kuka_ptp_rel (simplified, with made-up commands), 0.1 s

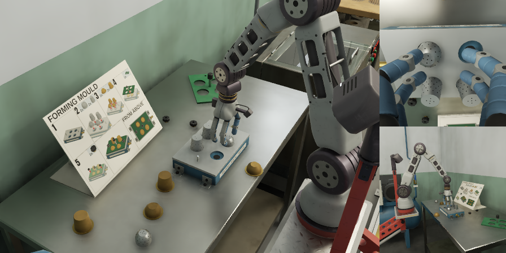R joints 19 19 127 0 33 -109, 670 -136 103, 1 0 -100, 0 100 0, 53, tips 19 -34 146, 18 34 146, -18 34 147, -18 -34 146. Torso joints 430. Base. Camera 185 892 981, 42 -68 -60, -85 -52 0

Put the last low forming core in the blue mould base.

PTP_REL {A1 -2.90, A2 -0.55, A3 0.55, A4 -0.04, A5 -0.01, A6 2.93}
SET_thumb({thumb_x -1.0, thumb_y 0.4, thumb_z 1.0})
